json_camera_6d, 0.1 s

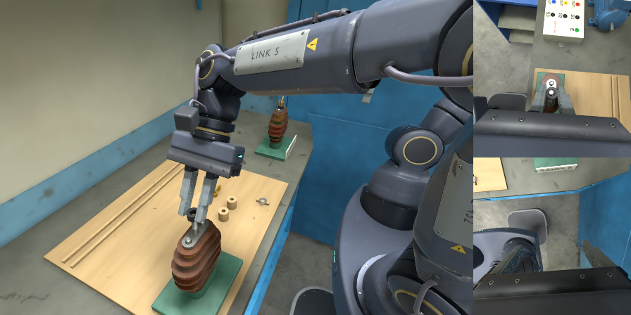R 389 -195 741, -2 83 56, 42 -50 76, 110. L -71 87 404, -24 97 11, -90 -26 35, 21. Base. Camera 534, 2 -83 -56
{"right": {"position": [0.389, -0.195, 0.741], "rotation": [-0.905, -0.252, 0.342, 0.424, -0.500, 0.755], "gripper": 0.110}, "left": {"position": [-0.071, 0.087, 0.404], "rotation": [-0.364, 0.017, -0.931, -0.901, -0.259, 0.348], "gripper": 0.021}, "base": [0.000, 0.000, 0.000]}

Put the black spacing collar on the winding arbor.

{"right": {"position": [0.389, -0.195, 0.741], "rotation": [-0.905, -0.252, 0.342, 0.424, -0.500, 0.755], "gripper": 0.110}, "left": {"position": [-0.070, 0.088, 0.404], "rotation": [-0.364, 0.016, -0.931, -0.901, -0.258, 0.348], "gripper": 0.011}, "base": [0.000, 0.000, 0.000]}
